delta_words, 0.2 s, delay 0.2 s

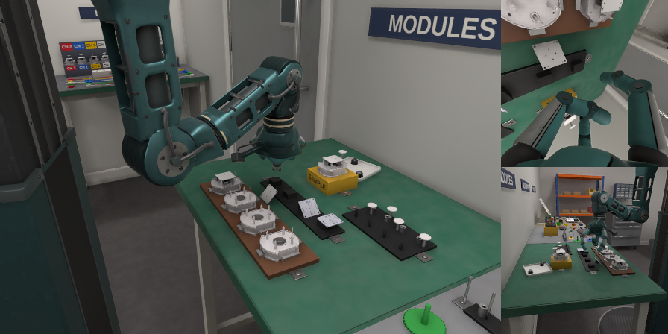R 55 349 783, 4 74 67, 8 -67 73, 52, tips 0 29 106, 32 18 153, -32 18 152. Base. Camera 429, -1 42 91, 100 2 0

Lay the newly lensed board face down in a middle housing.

R left 1 down 4 near 8 tipnear 14 ccw 32 tipright 22t500500500i499499500m500500500 B500500500
